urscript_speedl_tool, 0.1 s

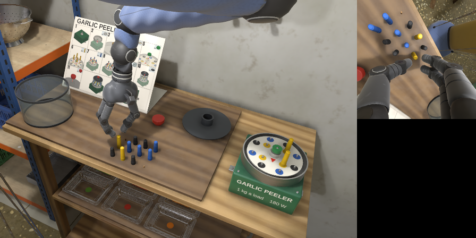R -158 658 750, -11 98 -15, -86 -17 -48, 21, tips 0 -22 176, 15 22 178, -15 21 178. Camera 752, 4 63 78, 100 -7 0

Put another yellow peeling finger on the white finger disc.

speedl(in_tool([-0.008, -0.014, 0.069, 0.00, 0.00, 0.00]), a=5)
rq_move(219)
set_thumb([0.000, 0.000, 0.000])
set_index([0.000, 0.000, 0.000])
set_middle([0.000, 0.000, 0.000])
